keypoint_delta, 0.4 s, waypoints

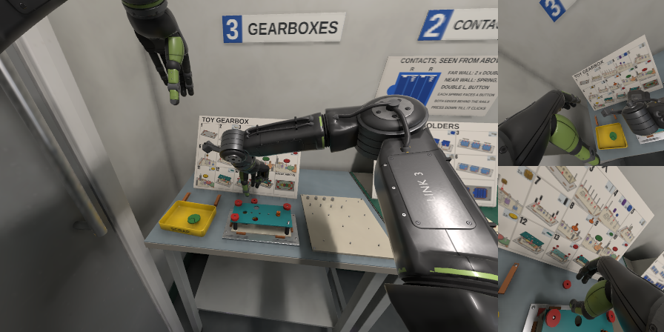R 7 365 487, 3 100 -1, 47 0 88, 39, tips 15 20 125, 23 74 126, 6 74 125, -10 41 66, -22 39 60. L -138 54 397, 1 100 -1, 9 -1 -100, 96, tips 15 12 123, 21 -106 124, 4 -106 125, -13 -107 121, -28 -104 102. Base. Camera 445, 0 50 87, 100 0 0

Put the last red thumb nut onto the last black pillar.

R512529523525500491473501514t500499500i500500500m500500500l500500500 L499500500t500499500i500500500m500500500r500501500l500501500 B500500500
